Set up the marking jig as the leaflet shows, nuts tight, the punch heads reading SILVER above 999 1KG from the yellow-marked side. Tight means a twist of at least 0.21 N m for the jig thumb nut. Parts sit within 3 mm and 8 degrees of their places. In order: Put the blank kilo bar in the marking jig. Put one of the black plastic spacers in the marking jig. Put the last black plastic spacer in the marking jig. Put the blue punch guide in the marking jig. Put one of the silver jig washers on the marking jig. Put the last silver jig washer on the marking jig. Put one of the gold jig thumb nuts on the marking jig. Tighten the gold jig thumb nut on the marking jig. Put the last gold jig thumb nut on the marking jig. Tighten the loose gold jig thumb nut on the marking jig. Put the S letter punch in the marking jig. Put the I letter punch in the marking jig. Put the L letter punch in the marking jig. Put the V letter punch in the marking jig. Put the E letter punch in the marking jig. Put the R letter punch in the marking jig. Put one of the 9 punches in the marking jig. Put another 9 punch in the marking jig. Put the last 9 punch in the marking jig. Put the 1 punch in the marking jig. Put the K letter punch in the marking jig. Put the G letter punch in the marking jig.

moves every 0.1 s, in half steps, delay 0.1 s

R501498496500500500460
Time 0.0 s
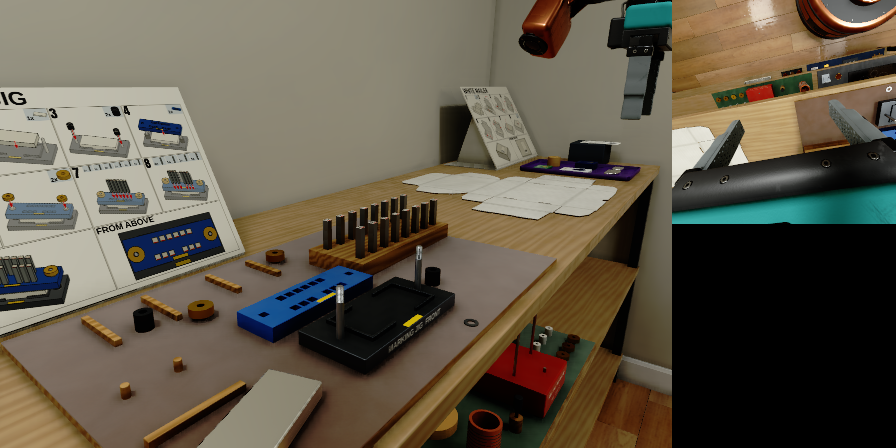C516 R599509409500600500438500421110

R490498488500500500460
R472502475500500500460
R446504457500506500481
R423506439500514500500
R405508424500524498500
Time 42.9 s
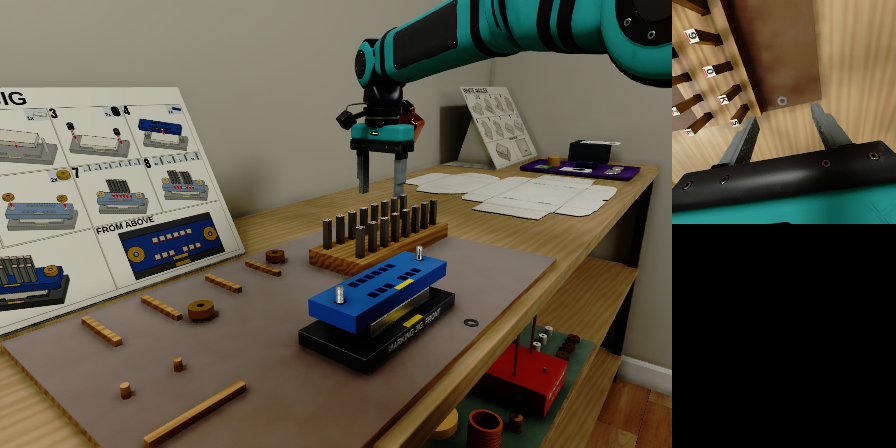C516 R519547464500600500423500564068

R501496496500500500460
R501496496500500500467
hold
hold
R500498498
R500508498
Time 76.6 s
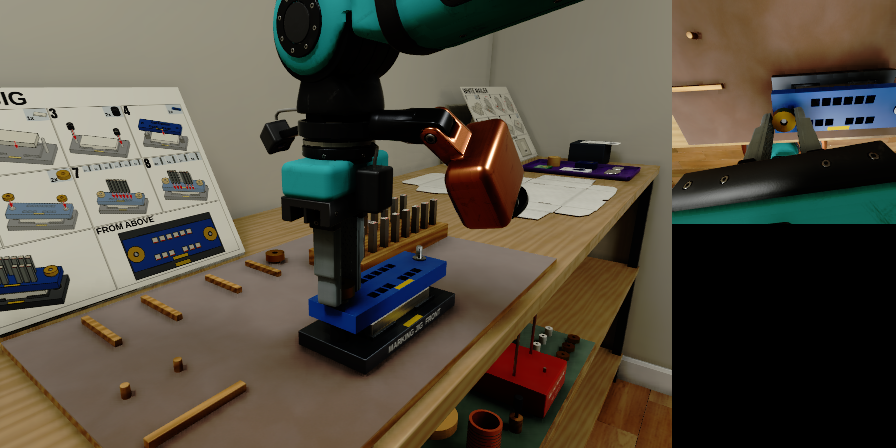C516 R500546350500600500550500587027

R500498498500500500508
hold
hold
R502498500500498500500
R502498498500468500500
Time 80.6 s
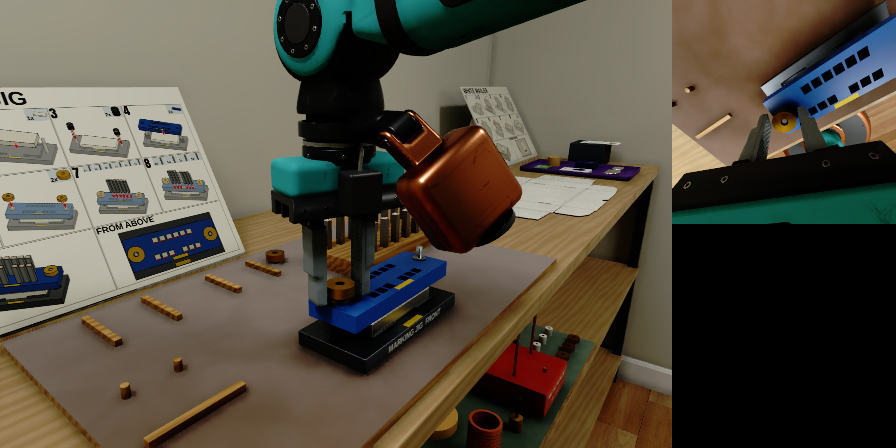C516 R500546350500600500586500550035

hold
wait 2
R500498498500528500500
R500498498500572500500
R500498498500612500500
R502498498500636500500
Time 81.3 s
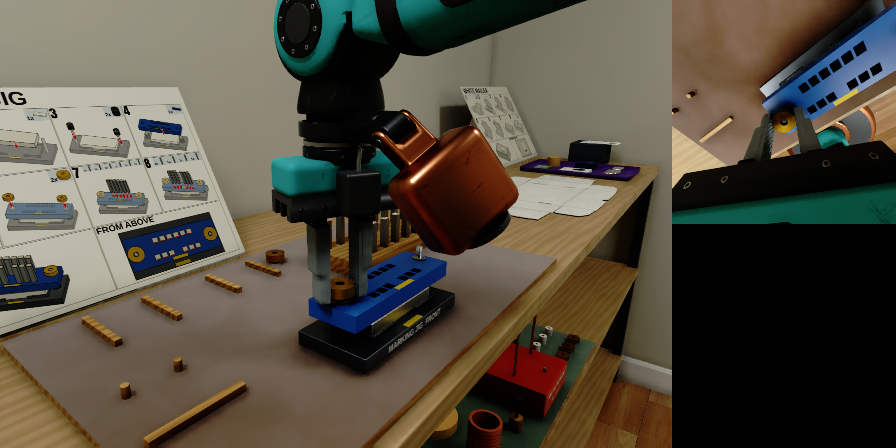C516 R500546350500600500592500540027

R502498498500644500500
R502498498500646500500
R502498498500648500500
R502498498500648500500
R502498498500648500500
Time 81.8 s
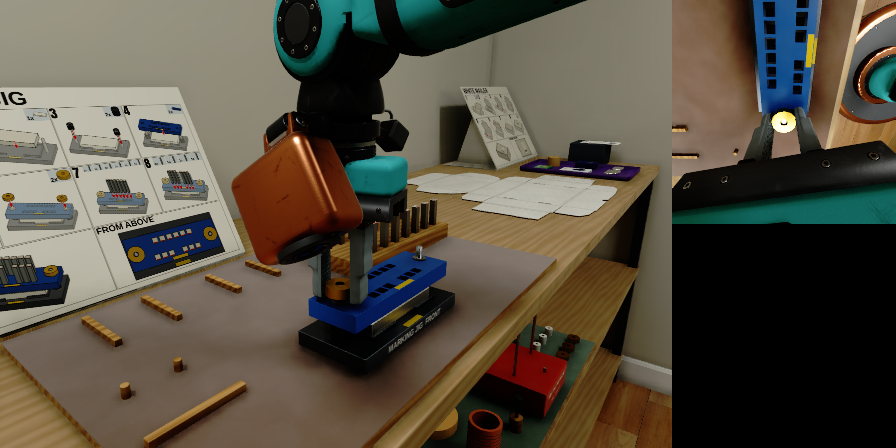C516 R500546350500600500585500448027

R502498498500646500500
R502498498500646500500
R502498498500648500500
R502498498500648500500
R502498498500648500500
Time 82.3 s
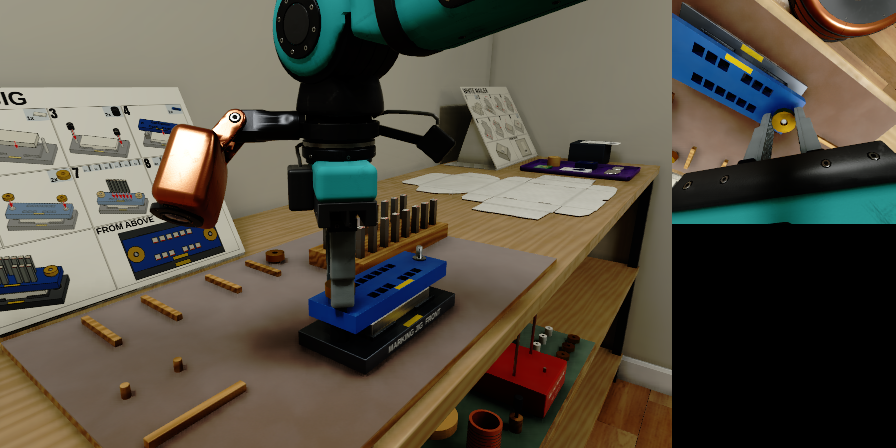C516 R500546350500600500502500400027

R502498498500648500500
R502498498500648500500
R502498498500646500500
R502498498500646500500
R502498498500646500500
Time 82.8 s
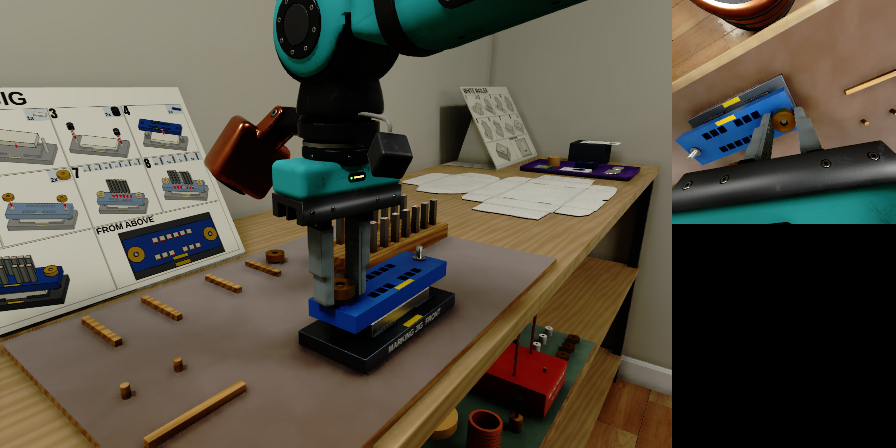C516 R500546350500600500416500446027

R502498498500648500500
R502498498500648500500
R502498498500648500500
R502498498500648500500
R502498498500648500500
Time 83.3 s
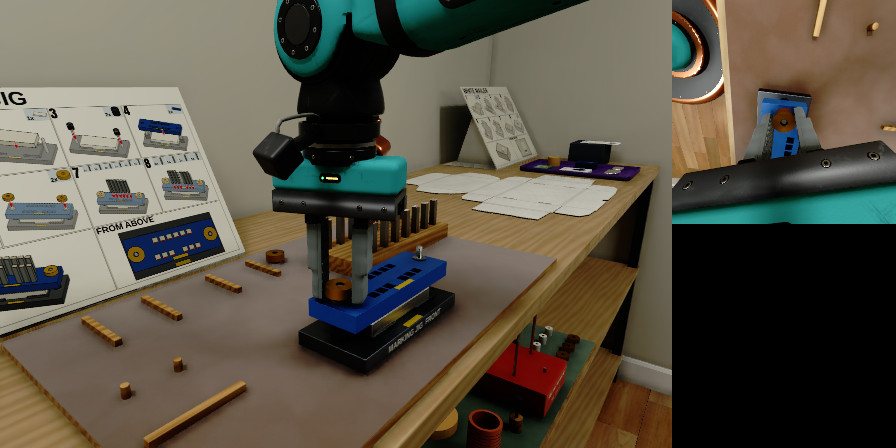C516 R500546350500600500409500542027

R500498498500648500500
R500498498500646500500
R500498498500646500500
R500498498500646500500
R502498498500640500500
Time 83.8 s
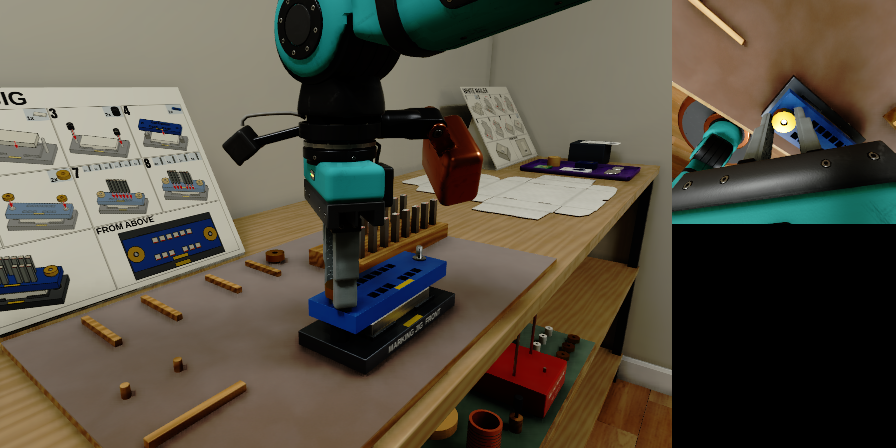C516 R500546350500600500487500599027

R502498498500604500500
hold
hold
hold
hold
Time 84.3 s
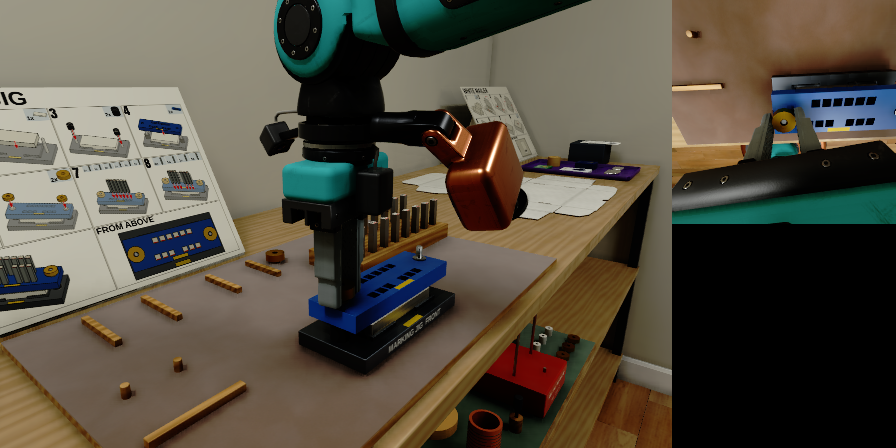C516 R500546350500600500549500587027

hold
R500496498500500500510
R500496498500500500508
hold
hold
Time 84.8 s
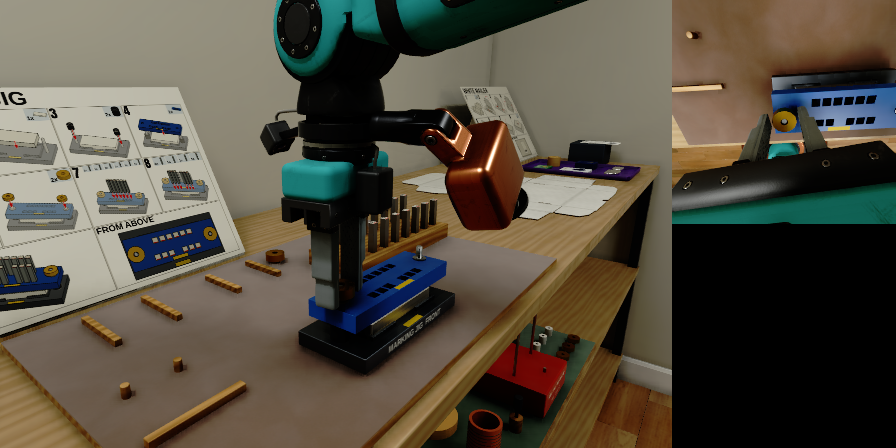C516 R500546350500600500550500587035

R502498500500476500500
R502498498500434500500
R502498498500392500500
R502498498500366500500
R502498498500356500500
R500498500500354500500
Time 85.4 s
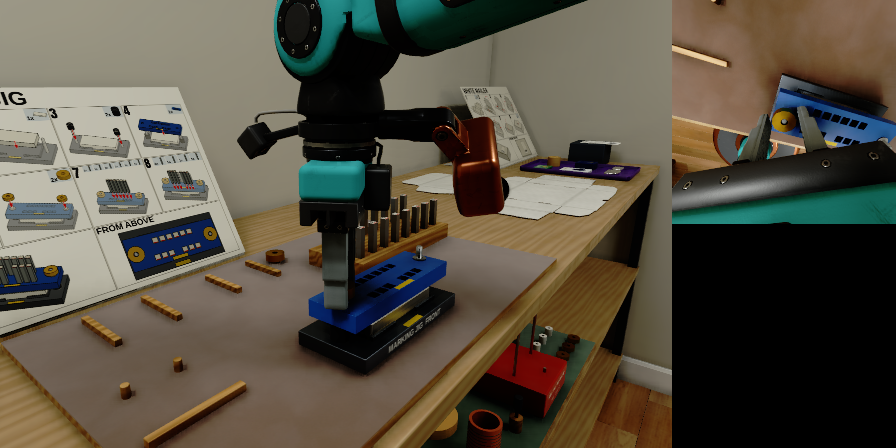C516 R500546350500600500507500600035

R500498498502352500500
R500498498502352500500
R502498498502352500500
R502498498500352500500
R502498500500354500500
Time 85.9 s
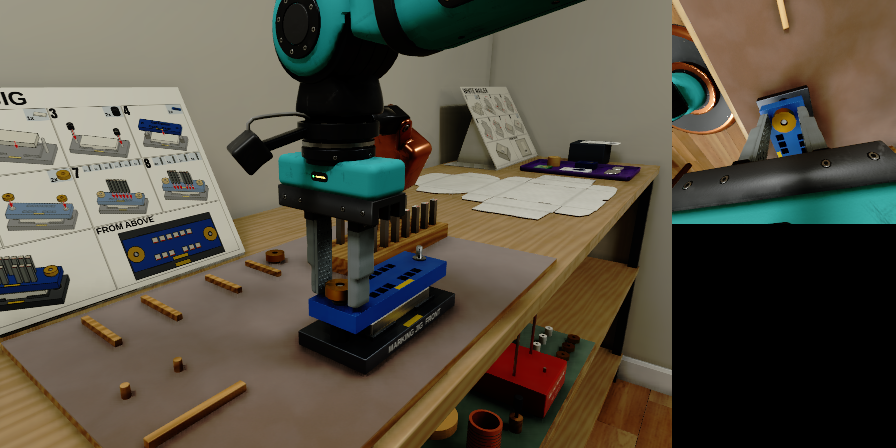C516 R500546350500600500419500559035

R502498500500354502500
R502498498500354502500
R502498498500352502500
R500498498500352500500
R500498498500352500500
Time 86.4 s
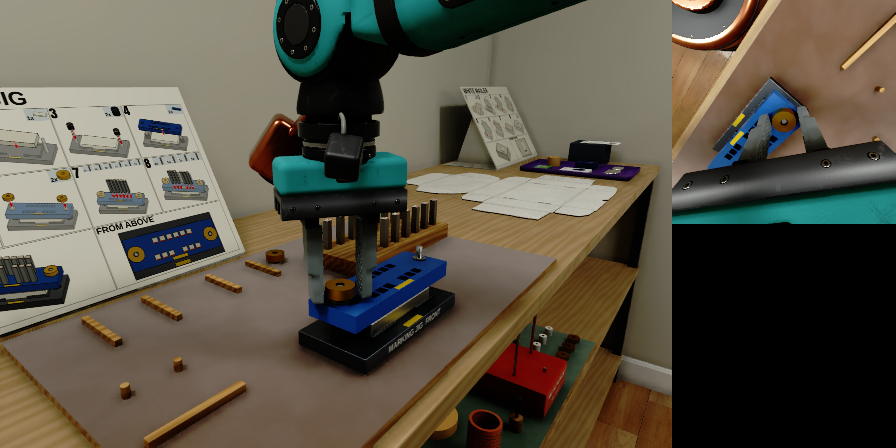C516 R500546350500600500407500464035

R500498498500354500500
R502498498500354502500
R502498500500354502500
R502498500500352502500
R502498500500352500500
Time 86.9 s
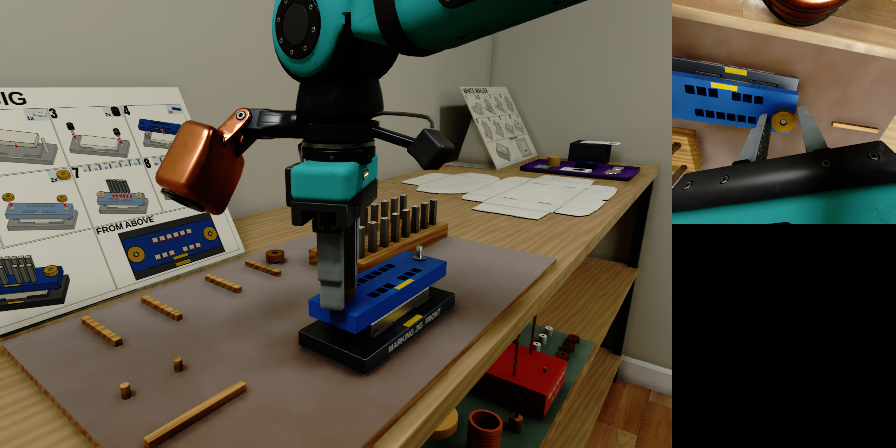C516 R500546350500600500481500402035

R502498498500352500500
R500498498500352500500
R500498498500354500500
R500498498500354498500
R502498500500354498500
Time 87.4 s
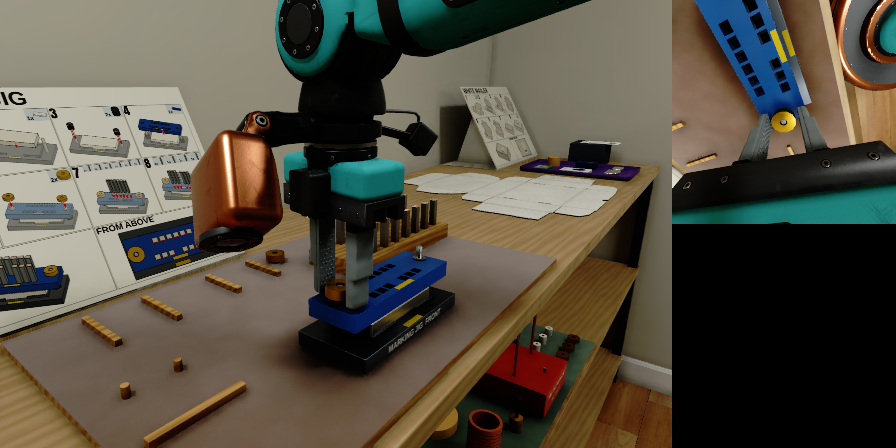C516 R500546350499600500573501432035

R502498498500352498500
R502498500500352500500
R500498498500358500500
R500498498500394500500
R500498498500438498500
